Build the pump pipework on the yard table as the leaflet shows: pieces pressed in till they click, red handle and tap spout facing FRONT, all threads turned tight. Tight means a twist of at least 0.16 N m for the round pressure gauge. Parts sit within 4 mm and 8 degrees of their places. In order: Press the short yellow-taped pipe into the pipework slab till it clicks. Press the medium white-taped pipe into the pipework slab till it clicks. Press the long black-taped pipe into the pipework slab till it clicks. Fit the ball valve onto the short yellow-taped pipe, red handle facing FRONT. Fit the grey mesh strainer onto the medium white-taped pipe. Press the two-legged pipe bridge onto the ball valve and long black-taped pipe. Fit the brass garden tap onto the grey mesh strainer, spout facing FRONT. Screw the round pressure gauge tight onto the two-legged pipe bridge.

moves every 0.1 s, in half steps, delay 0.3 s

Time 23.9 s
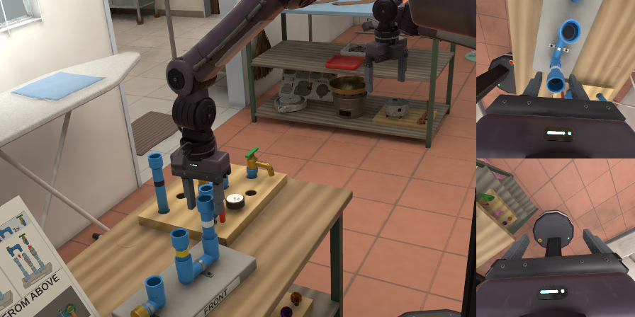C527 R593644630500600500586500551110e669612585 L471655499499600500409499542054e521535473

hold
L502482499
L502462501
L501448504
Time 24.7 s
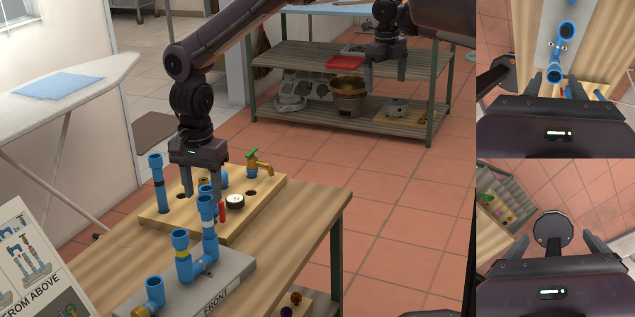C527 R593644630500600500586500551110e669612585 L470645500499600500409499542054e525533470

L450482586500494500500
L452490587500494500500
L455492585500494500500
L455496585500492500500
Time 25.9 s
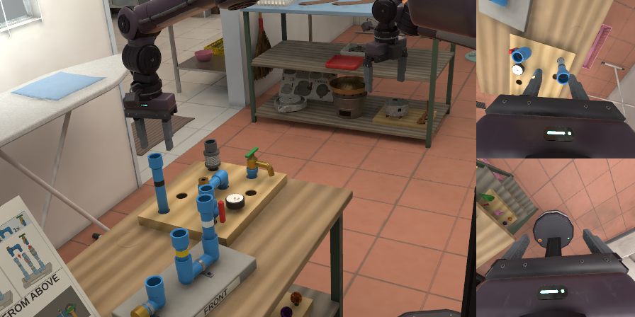C527 R593644630500600500586500551110e669612585 L439642553501600500405501531054e497543516

hold
hold
L504498501
hold
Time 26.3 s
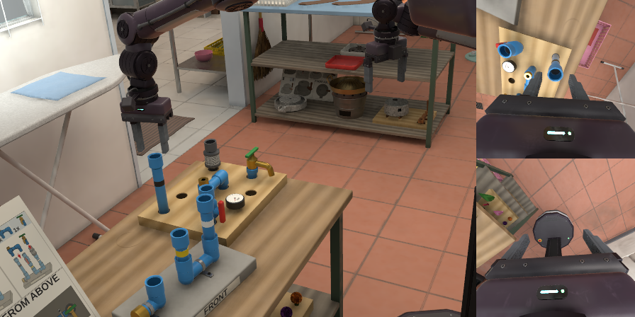C527 R593644630500600500586500551110e669612585 L438646555500600500405500531054e497545520

L506508502
L506520500
L504530499
L504532499
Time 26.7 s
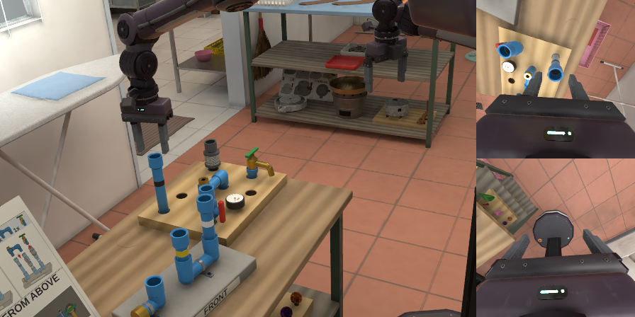C527 R593645630500600500586500551110e669612585 L438647556500600500405500531054e497546521

L504530499
L504524499500498500460
L504516499500498500460
L504508499501500502460
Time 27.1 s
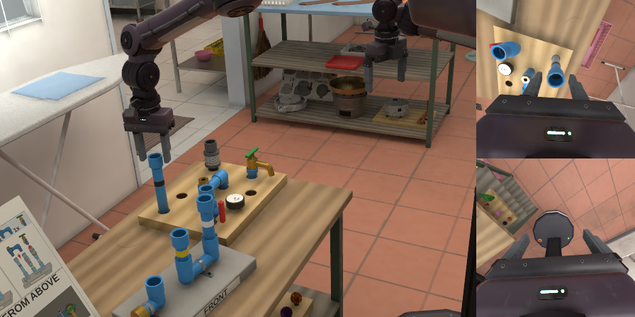C527 R593644630500600500586500551110e669612585 L438654556500600500405500532054e497549524

hold
L503496497500500500460
L504496499500500500490
L504498501500500500490
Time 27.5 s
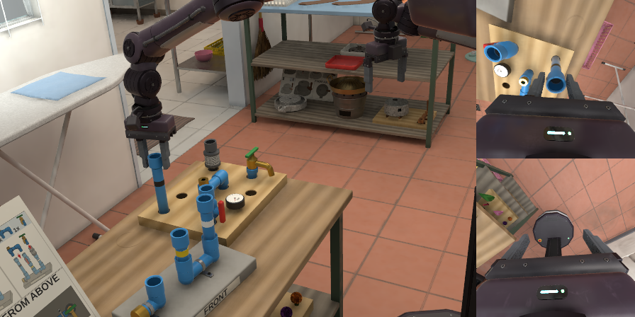C527 R593644630500600500586500551110e669612585 L438657555500600500405499531034e497550524

L504498499500500500490
L504496499
hold
hold
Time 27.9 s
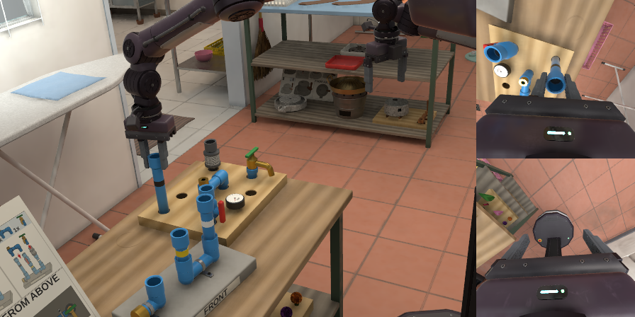C527 R593645630500600500586500551110e669612585 L438657556500600500405500531034e497551525

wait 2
L504478499
L505460497
L505446489
L507440475
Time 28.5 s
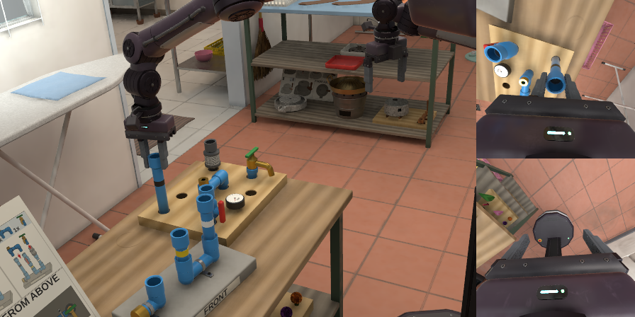C527 R593644630500600500586500551110e669612585 L438656556500600500405500531034e497550524

L508448446500502500500
L511460420
L511466404500504500500
L510468399
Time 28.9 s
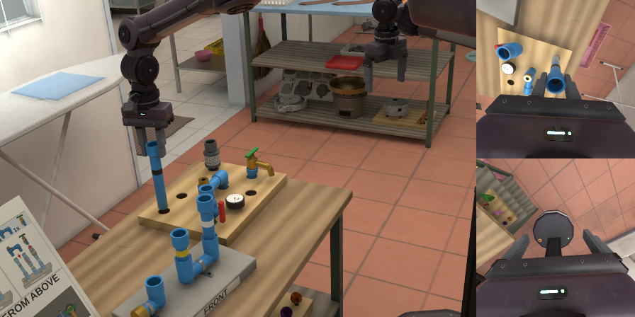C527 R593644630500600500586500551110e669612585 L439645552500600500405500531034e497544514

L513470398501504498500
L514470400501506498500
L512470400500506500500
L510470399e529492452
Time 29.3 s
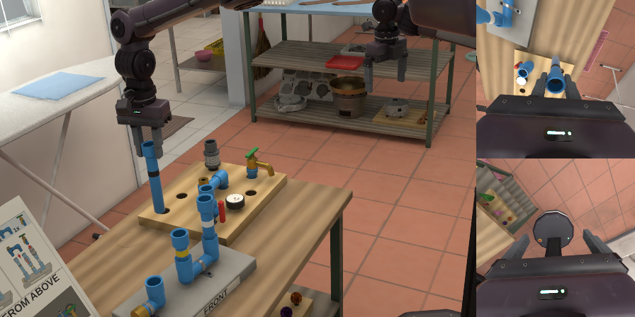C527 R593644630500600500586500551110e669612585 L440638531500600500406499534034e503540497

L513468398500504500500e528498456
L513468398500506500500
L513470398500506500500
L513470398498504499500
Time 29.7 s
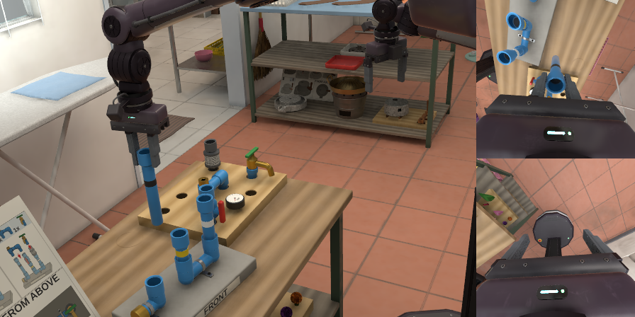C527 R593645630500600500586500551110e669613585 L442632509500600500407500537034e510537485

L512470400498504499500e515474483
L512474402e511468490
L510484407499502502500e504472499
L508496422e499488504
